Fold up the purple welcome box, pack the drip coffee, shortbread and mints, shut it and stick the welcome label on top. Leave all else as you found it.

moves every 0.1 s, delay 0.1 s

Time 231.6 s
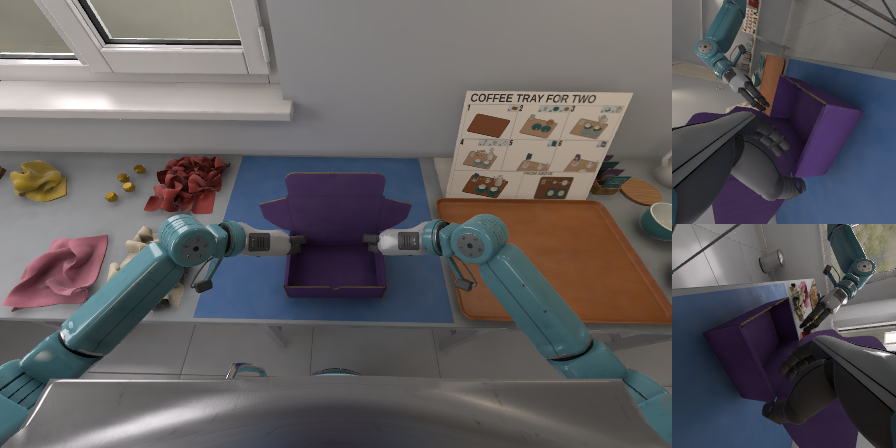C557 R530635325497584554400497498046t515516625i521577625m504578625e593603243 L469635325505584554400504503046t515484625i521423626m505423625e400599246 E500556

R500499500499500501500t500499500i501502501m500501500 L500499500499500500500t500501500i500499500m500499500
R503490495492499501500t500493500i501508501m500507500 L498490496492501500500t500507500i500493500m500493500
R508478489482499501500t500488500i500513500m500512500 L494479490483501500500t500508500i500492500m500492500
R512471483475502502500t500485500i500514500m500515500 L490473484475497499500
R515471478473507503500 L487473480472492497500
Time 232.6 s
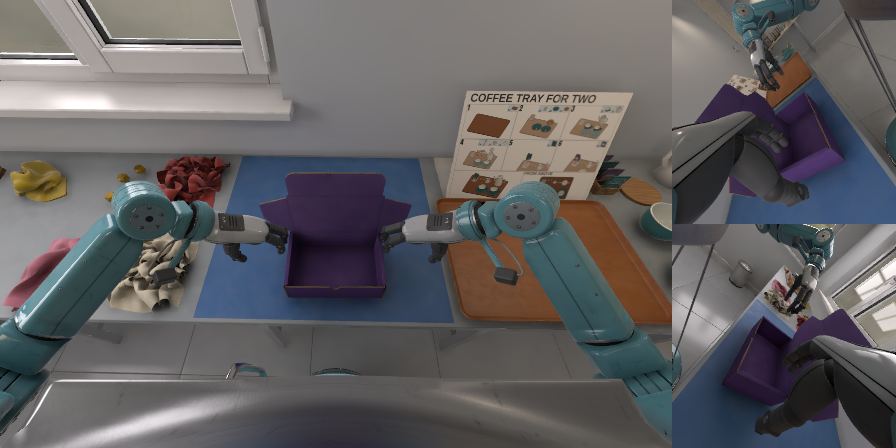C557 R538621311494600506408492539080t515499625i521594626m504594625e597601242 L461621311505600507408507461062t515492625i521415626m505415625e395596245 E500556

R504499496498524501500 L496499495497475498500
R502500498499515501500 L498499497499485499500
hold
hold
hold
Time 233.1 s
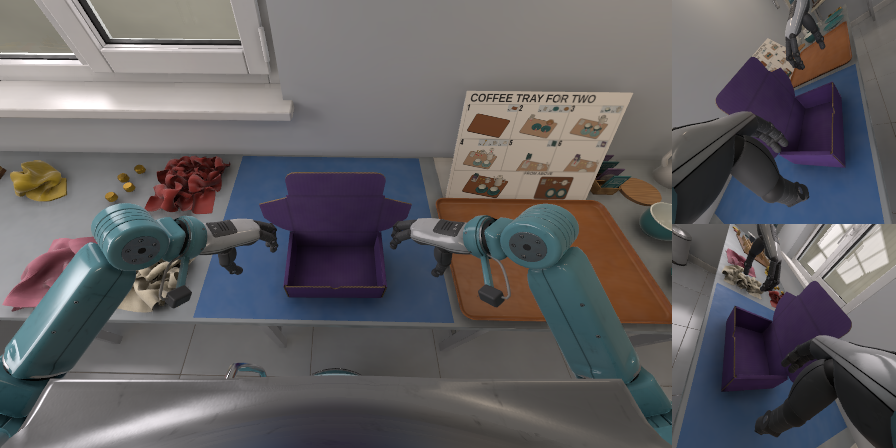C557 R540621309494600504424492565080t515499625i521594626m504594625e595603237 L460620309506600505424507436062t515492625i521415626m505415625e396598239 E500556

hold
hold
R500500499
L500501499
hold
hold
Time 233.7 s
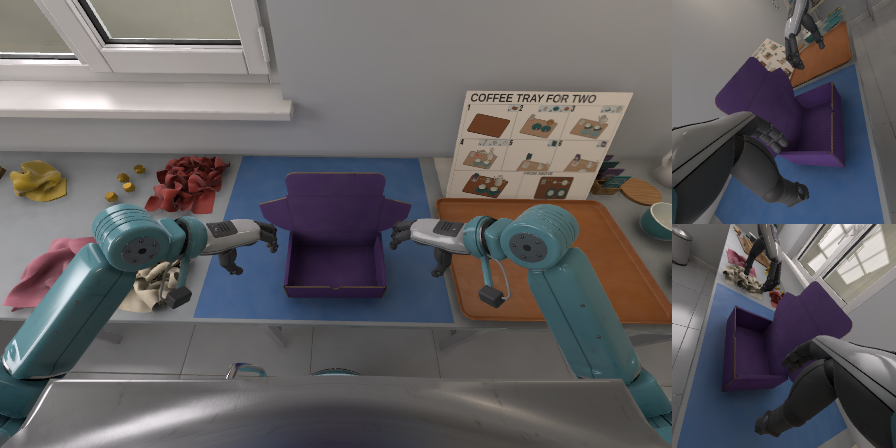C557 R540621309494600504424492564080t515499625i521594626m504594625e595603236 L460621309506600504423507436062t515492625i521415626m505415625e396598239 E500556

hold
B500501500
B500505500
B500512500
L499500500 B500518500
B501524500
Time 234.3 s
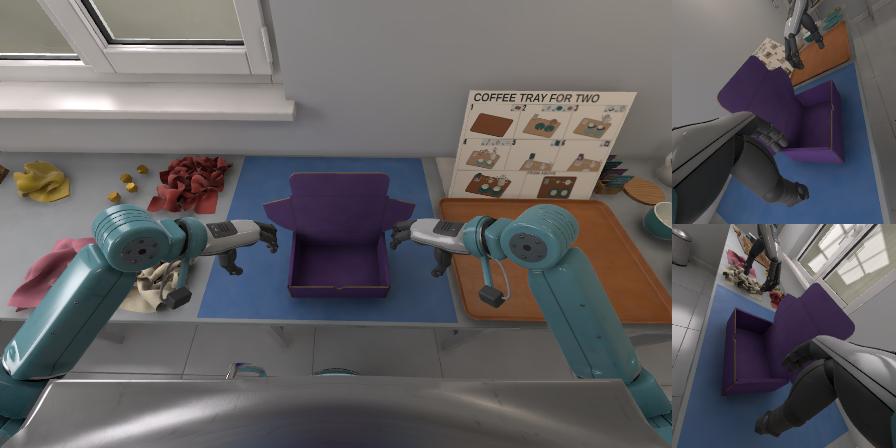C557 R539621309494600504424492564080t515499625i521594626m504594625e595603236 L459621309506600505423507436062t515492625i521415626m505415625e397598239 E500556

B501530499
R499500500 B501536499
B501541499
B501546500
B501550500
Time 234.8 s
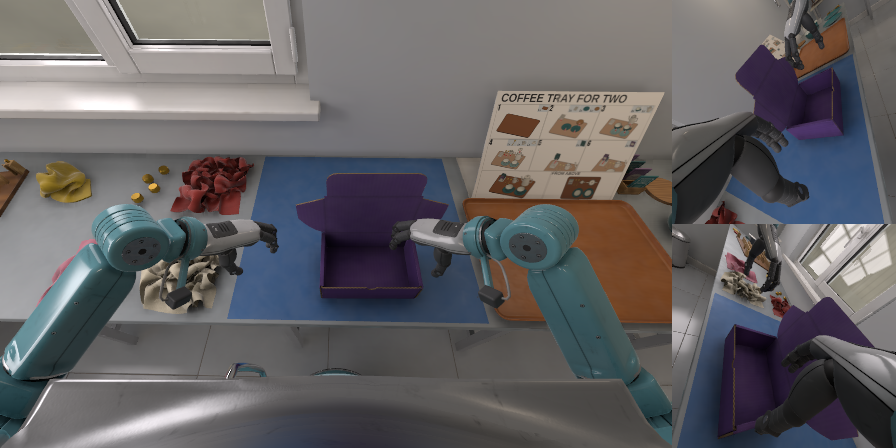C557 R539621309494600504424492564080t515499625i521594626m504594625e597603236 L460621309506600505423507436062t515492625i521415626m505415625e399598239 E500556

B501555499
B501559499
L499500500 B502562499
B502564499
B502566499
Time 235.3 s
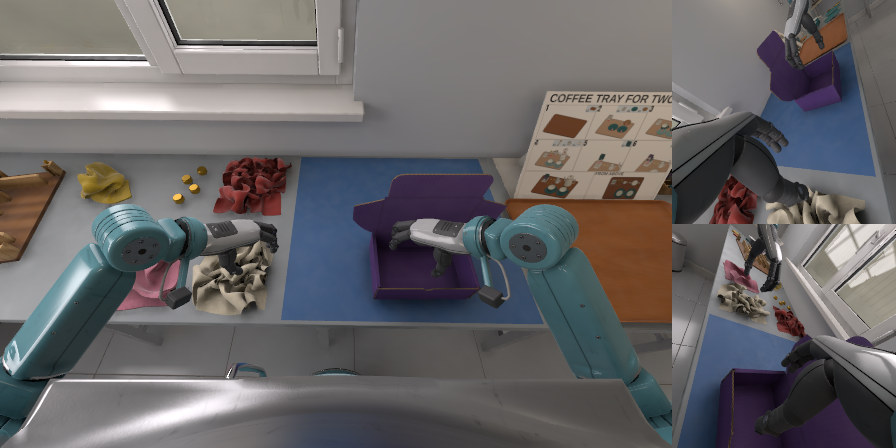C557 R540621309494600504424492564080t515499625i521594626m504594625e598603236 L460621309506600505423507436062t515492625i521415626m505415625e400598239 E500556

B502568499
B501570499
B501571499
B502570498
B502569498
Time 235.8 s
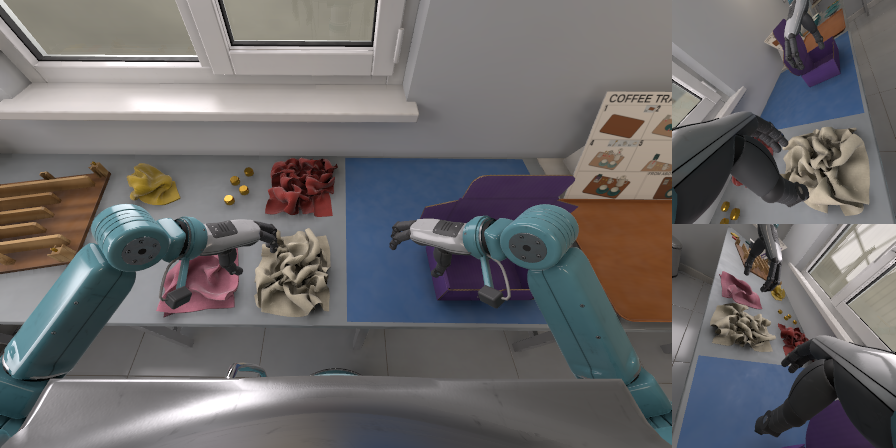C557 R540621309494600504424492564080t515499625i521594626m504594625e599603236 L460621309506600505423507436062t515492625i521415626m505415625e400598239 E500556

B502569499
B502568499
B501565499
B501562499
B501559499
